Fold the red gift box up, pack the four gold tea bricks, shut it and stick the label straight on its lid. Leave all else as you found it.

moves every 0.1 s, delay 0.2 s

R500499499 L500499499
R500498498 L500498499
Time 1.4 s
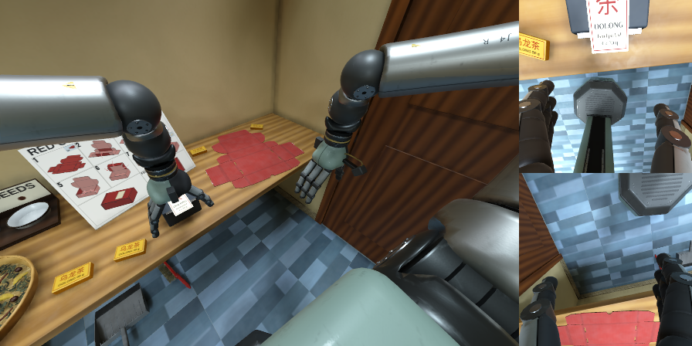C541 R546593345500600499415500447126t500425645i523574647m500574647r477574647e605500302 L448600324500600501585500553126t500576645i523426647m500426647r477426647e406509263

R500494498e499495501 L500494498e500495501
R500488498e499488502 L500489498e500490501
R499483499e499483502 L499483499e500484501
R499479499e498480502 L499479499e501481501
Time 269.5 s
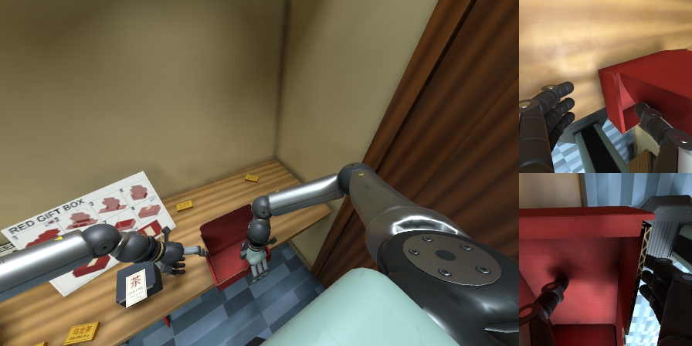C541 R491687324485599492556502417096t500441645i523554647m500554647r477554647e568586342 L440665321540588525586454522080t500549645i523451647m500451647r477450647e375565247

L509498521t500506499
L504499522
Rt500507503 L499500520
L497500517
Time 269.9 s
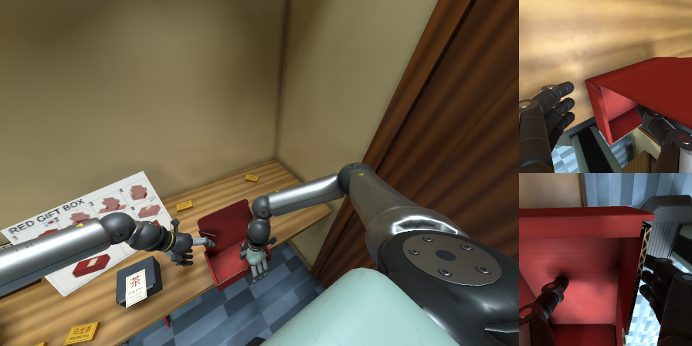C541 R491687324485598492556502417096t500440645i523554647m500554647r477554647e568586342 L445664330540588524586455522084t500553645i523451647m500451647r477450647e380566255

L497500512
Rt500507502 L497500509
L497501506t500501500
L498501504
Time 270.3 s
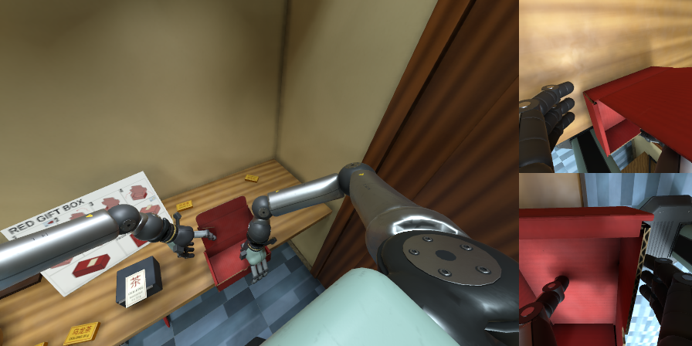C541 R491687324485598492556502417096t500441646i523554647m500554647r477554647e568586342 L443664336540588524586455522085t500554644i523451647m500451647r477450647e383566258

Lt500500501
hold
Lt500499501
Rt500507501
Lt500499500
Lt500498500
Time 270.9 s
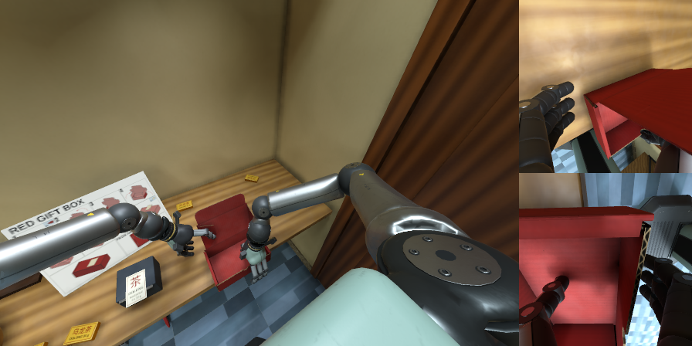C541 R491687324485598492556502417096t500441645i523554647m500554647r477554647e568586342 L443664337540588525586454522084t500553645i523451647m500451647r477450647e383566259

hold
L500500499
L503499486t500498500
L504498472
L499500464
L492502464
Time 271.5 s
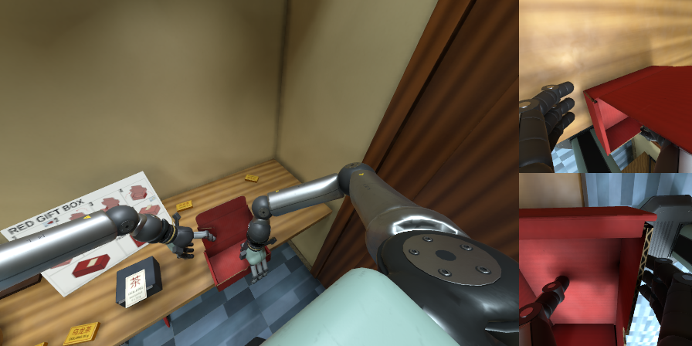C541 R490687324485598492556502417095t500441645i523554647m500554647r477554647e568586342 L444663330540588525586455522083t500552645i523451647m500451647r477450647e380565255

Rt500506502 L484502472
L478500479e486494479
L479496476t500501500e485490476
L483492471
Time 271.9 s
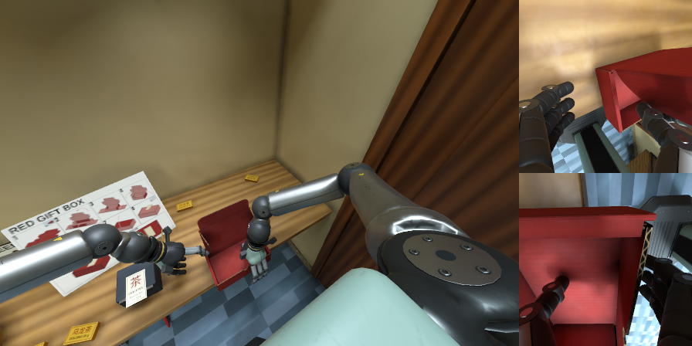C541 R491687324485598492556502417096t500441645i523554647m500554647r477554647e568586342 L438664318540588525586455522083t500551645i523451647m500451647r477450647e373564244

L491495480
L497498494
hold
hold
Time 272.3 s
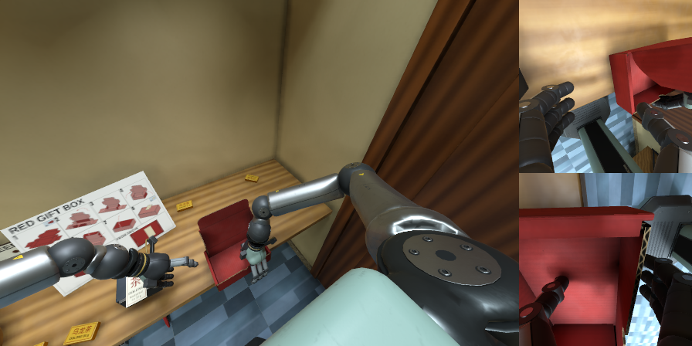C541 R491687325485599492556502417096t500440645i523554647m500554647r477554647e568586343 L433662310540588525586454522083t500552645i523451647m500451647r477450647e369562237

hold
R504506498
R502500498
R495496501t500507501
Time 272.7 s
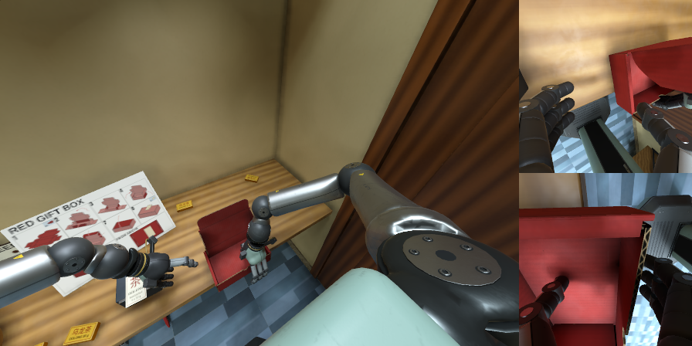C541 R491687324485598492556502417096t500440645i523554647m500554647r477554647e568586342 L433662310540588525586455522083t500552645i523451647m500451647r477450647e369562236

R487493504t500507501
R481491507 L501499498
R479490511t500499500
R480494517t500498499
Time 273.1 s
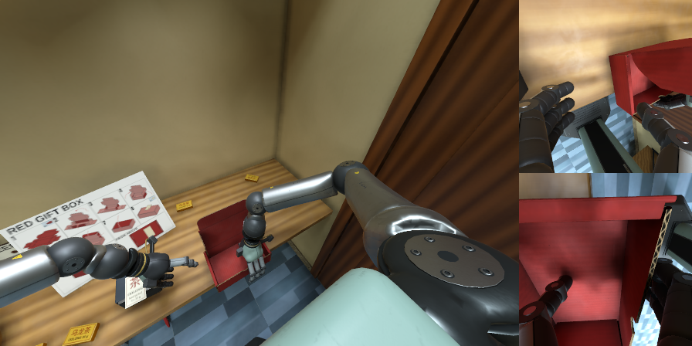C541 R487684325488598487556496418091t500446646i523554647m500554647r477554647e565585342 L434661309540588524586455522083t500552645i523451647m500451647r477450647e369561235

R481498523
R481500526t500498499
R481500527
R480500527e475495502
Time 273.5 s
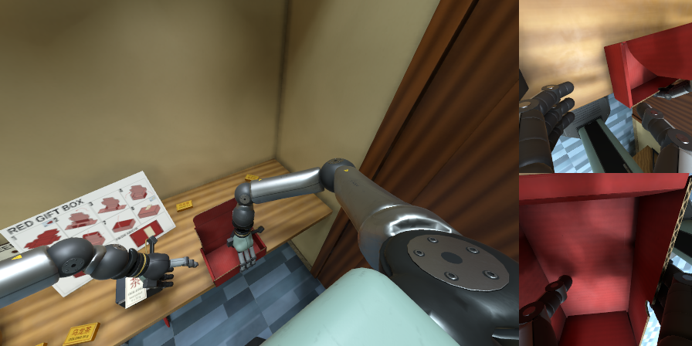C541 R479683333489598486556495418092t500445646i523554647m500555647r477555647e556584344 L434661309540588525586455522083t500552645i523451647m500451647r477450647e369561235

R480500527
R481500526
R481500526
R480500526
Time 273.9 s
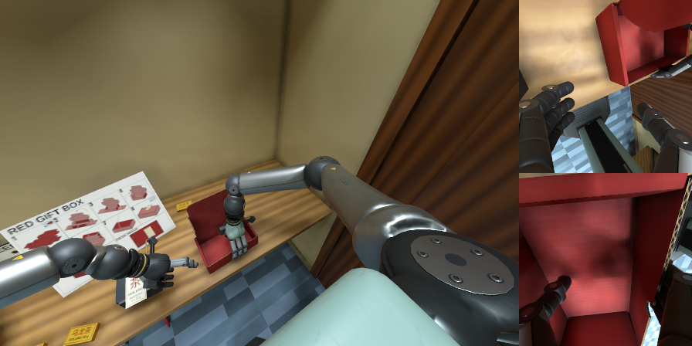C541 R470683345489598486557495418093t500444645i523554647m500555647r477555647e546583345 L434662309540588524586455522083t500552645i523451647m500451647r477450647e369561235

R481499526
R483499524
R486500519
R492499511
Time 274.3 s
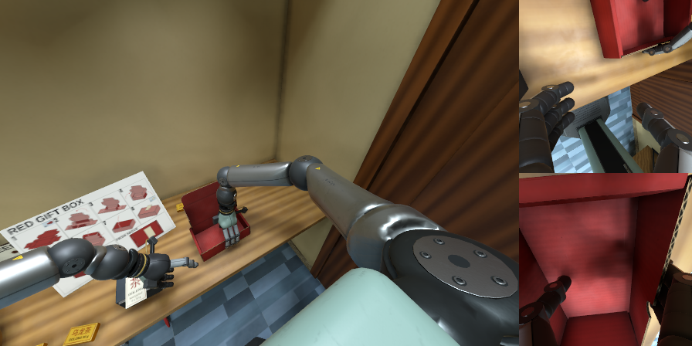C541 R461683357489598486557495418093t500444645i523554647m500555647r477555647e534581344 L434662309540588524586455522083t500552645i523451647m500451647r477450647e369561235

R498499503
hold
hold
hold
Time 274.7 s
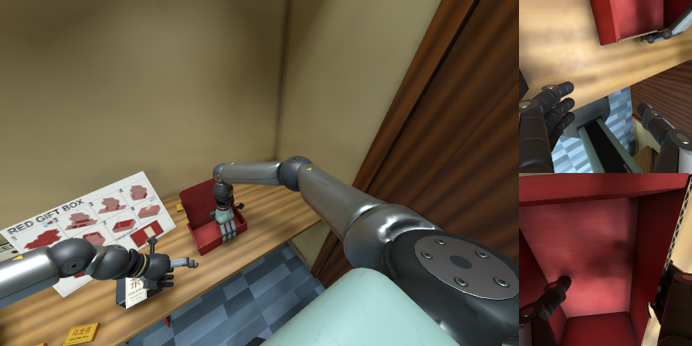C541 R458684361489598486557495418093t500444645i523554647m500555647r477555647e527581342 L434662309540588525586455522083t500552645i523451647m500451647r477450647e369561235

hold
R501489499t500496500i500504500m500504500r500504500 L497496497496496503500t500503500i500496500m500496500r500497500
R500476500t500495500i500505500 L494493495490491506500t500507500i500493500m500493500r500493500
R500464501 L491488493485486510500t500509500i500491500m500491500r500491500
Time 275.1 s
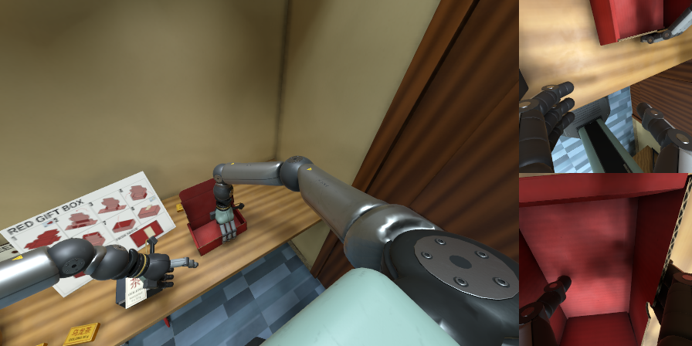C541 R458682361489598486557495418094t500443645i523555647m500555647r477555647e528580343 L433661308538589523586456525084t500552645i523450647m500450647r477450647e370561236

R502458501 L487486491480482513500
R508461500e511474508 L485486488479479512500
R516469499501500500500e517471509 L484487484480476511500
R527481497e526476508 L483490479484473509500
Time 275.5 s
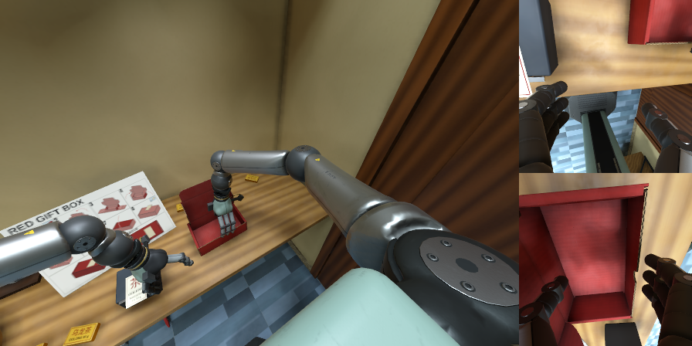C541 R459666361488598487557496418101t500439645i523559647m500558647r477558647e532571346 L427656305520598506581480556100t500560645i523442647m500442647r477441647e374553245

R537490496501501499500 L482493475488471506500
R546495499502501499500 L482498471492469503500
R550497504502501500500 L483500469496468501500
R551498512501501500500 L483501467499467500500
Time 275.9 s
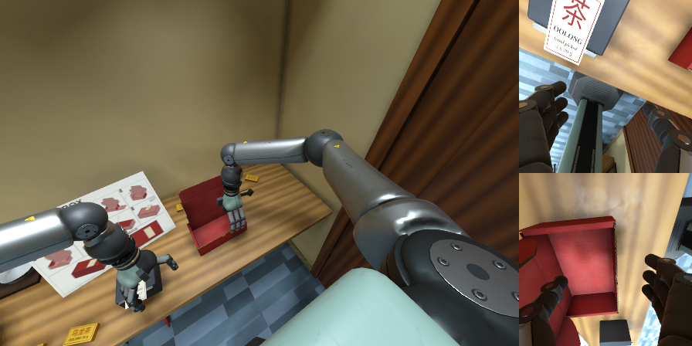C541 R474660361489599490556497417101t500439645i523559647m500558647r477558647e548564349 L419654294512599494551499586101t500560645i523441647m500441647r477441647e372552243

R548498519500502499500 L483501467500467500500
R544498526500507499500 L483502468500468500500
R540498530500514500500 L483502468500468500500
R528498527500522500500 L484502468500468501500
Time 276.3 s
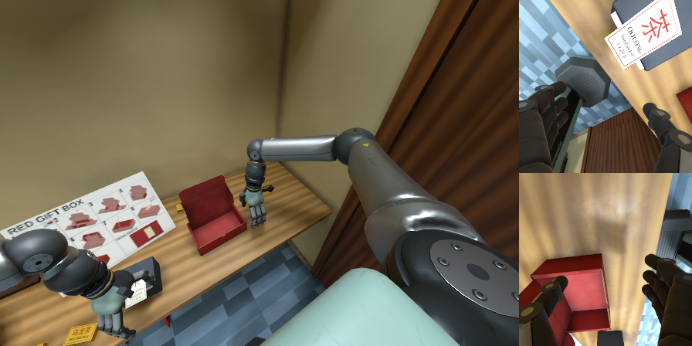C541 R494660370489599491551498414102t500439645i523559647m500558647r477558647e565563348 L412654281514599500503500600101t500561645i523441647m500441647r477441647e364555224

R516499521500528499500e505502499 L484501468499468500500e494500458
R509499518501531499500e501502500 L483501468499467500500
R506498517501532499500e501501499 L483502468500467500500
R506498516501532499500 L484502468500468500500
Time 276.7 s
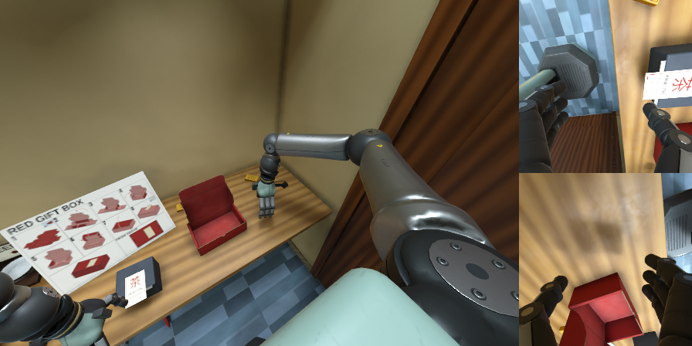C541 R503659381487599496514498401102t500439645i523559647m500558647r477558647e571563346 L405655267513599506455500589101t500561645i523441647m500441647r477441647e361555203

R506498516501532500500 L485502467500468500500
R506498516501532500500 L485501468500467500500
R506499516500532500500 L485501468499467500500
R505499516500531499500 L484501469499468500500
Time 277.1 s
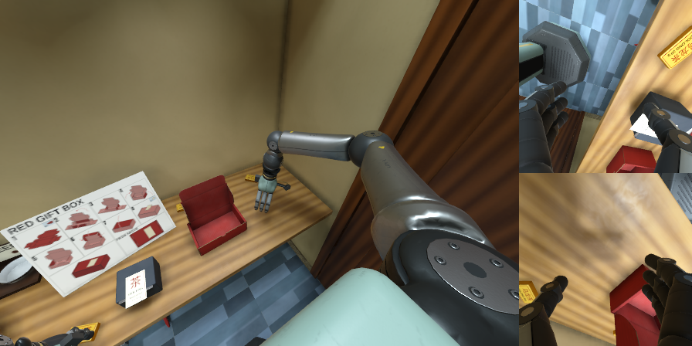C541 R505659388487599502472499404102t500439645i523559647m500558647r477558647e572564346 L399656255509599511422500562101t500561645i523441647m500441647r477441647e362557188

R505499516501531499500 L484502469500468501500
R505498516501532500500 L485501469500468501500
R505498516501532500500 L486501470500469500500
R505498516500531499500 L489501476500475500500
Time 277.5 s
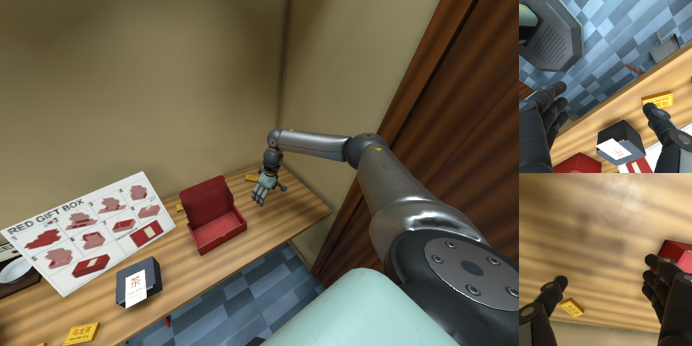C541 R507659395491599508431500428102t500439645i523559647m500558647r477558647e570565346 L391657242502599514402500517101t500561645i523441647m500441647r477441647e368557169

R505499517500532499500 L491501482500482500500
R505499517501532500500 L495500491500491500500
R505499517501531500500
R506499516501531499500
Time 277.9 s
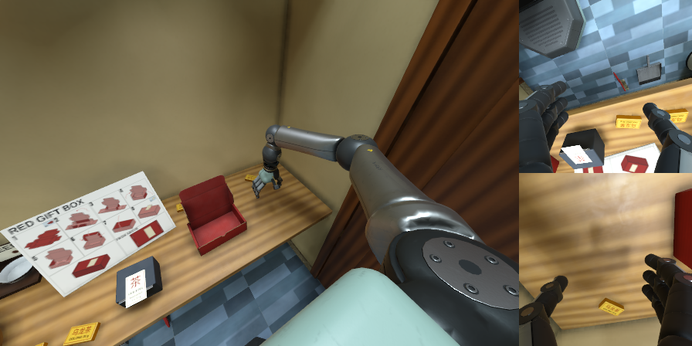C541 R509658404497599512404500474102t500439645i523559647m500558647r477558647e563567348 L386657233498599514401500483101t500561645i523441647m500441647r477441647e374556155

R505499515500530499500
R505498512500525500500
R503498508501517500500
R502499504501509500500
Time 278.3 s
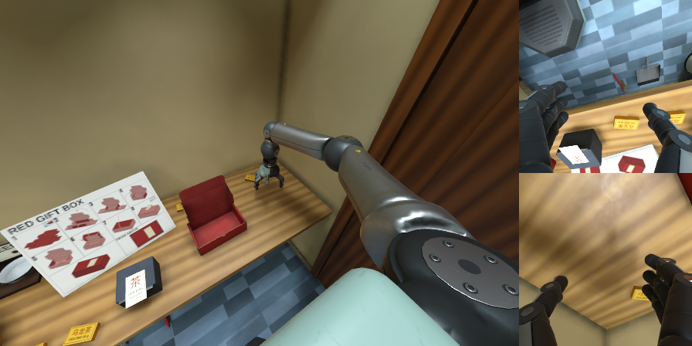C541 R511658410503599512401501513102t500439645i523559647m500558647r477558647e556568348 L386657232498599514401500483101t500561645i523441647m500441647r477441647e374556155

hold
R501499499
hold
hold
hold
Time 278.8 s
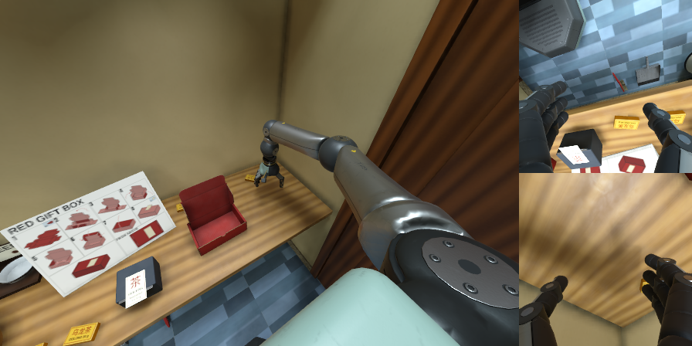C541 R512658412504599512403501525102t500439645i523559647m500558647r477558647e553569349 L386657232498599514401500483101t500561645i523441647m500441647r477441647e374556155

hold
R502499499 L501499499
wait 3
B503500500
B510500500
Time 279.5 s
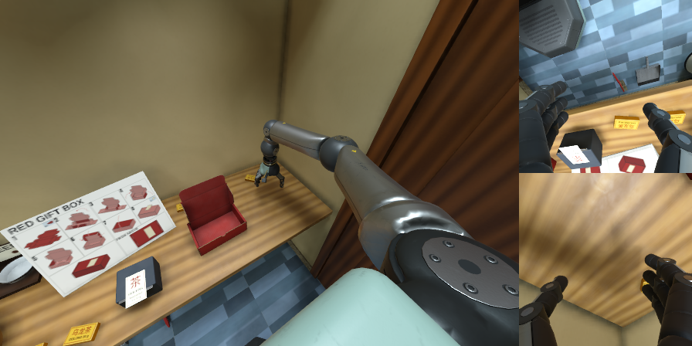C541 R512658412504599512403501525102t500439645i523559647m500558647r477558647e553569349 L386657232498599514401500483101t500561645i523441647m500441647r477441647e374556155

B521500500
B532500500
B541500500
B548500500
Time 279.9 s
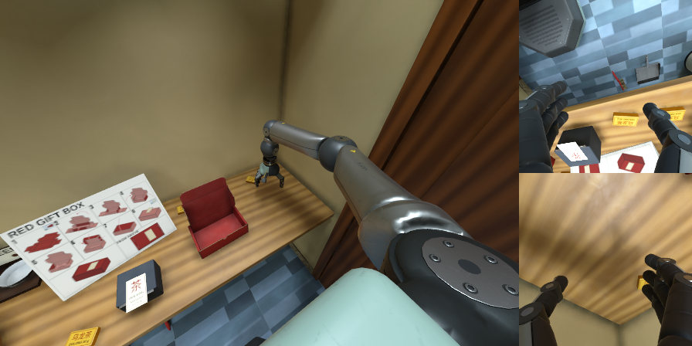C541 R511658413504599512403501525102t500439645i523559647m500558647r477558647e553569349 L386657233497599515401500483101t500561645i523441647m500441647r477441647e374557156

B551500501
B550500501
L503498497500500500500 B549500500
L502499497 B544500500
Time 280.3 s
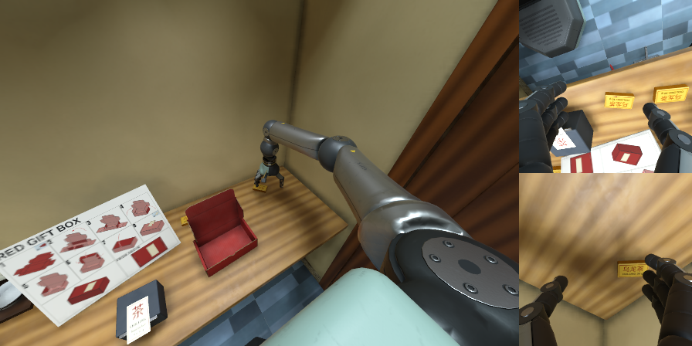C541 R512659412504599512403501525102t500439645i523559647m500558647r477558647e555569346 L386657232498599514401500483101t500561645i523441647m500441647r477441647e376556153

B538500500
B529500500
B519500500
hold
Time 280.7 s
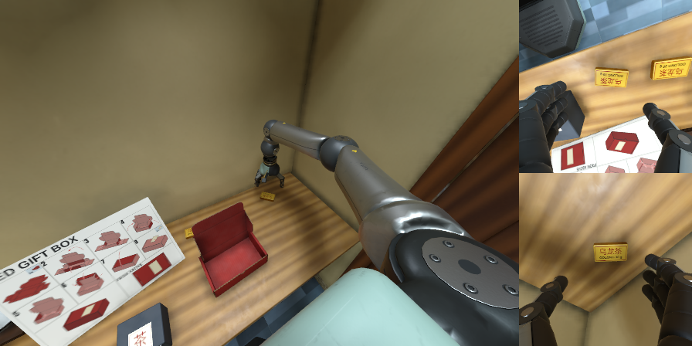C541 R512658412504599512403501525102t500439645i523559647m500558647r477558647e555568346 L387657232498599514401500483101t500561645i523441647m500441647r477441647e376556153

hold
hold
hold
hold
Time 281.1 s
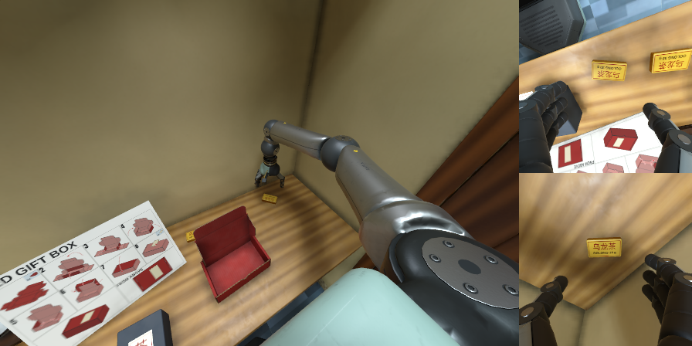C541 R512658412504599512403501525102t500439645i523559647m500558647r477558647e554568348 L387657232498599514401500483101t500561645i523441647m500441647r477441647e375556155

hold
hold
hold
hold
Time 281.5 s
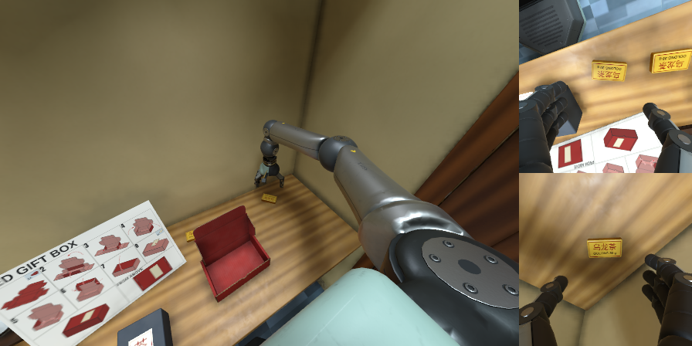C541 R512658412504599512403501525102t500439645i523559647m500558647r477558647e553569348 L386657232498599514401500483101t500561645i523441647m500441647r477441647e374556155

hold
R501508498501501500500
R501519498501503501500
R502531498501503501500
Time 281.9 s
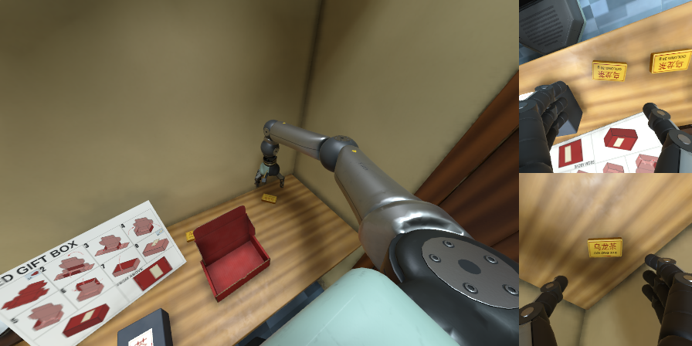C541 R512659412504599513403501525102t500439645i523559647m500558647r477558647e554569349 L386657232498599514401500483101t500561645i523441647m500441647r477441647e374556156

R502539499501502501500
R502543499501501500500
R501540499
R501531499
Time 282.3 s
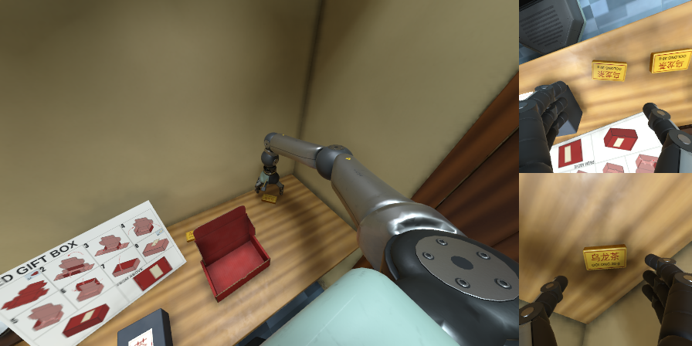C541 R512673412504599513404500528102t500439645i523559647m500558647r477558647e552575347 L386657232498599514401500483101t500561645i523441647m500441647r477441647e374556155

R501520499
R501509498
hold
hold
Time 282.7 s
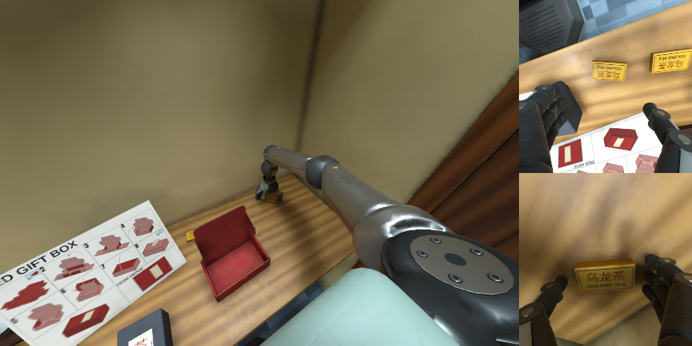C541 R513685411504599513404500529102t500439645i523559647m500558647r477558647e545582345 L387657232498599514401500483101t500561645i523441647m500441647r477441647e374556155

Rt500502500i500499500r500499500
Rt500506500i500496500m500496500r500496500
Rt500509500i500492500m500493500r500493500
Rt500511500i500490500m500490500r500490500
R501499499i500489500m500490500r500489500
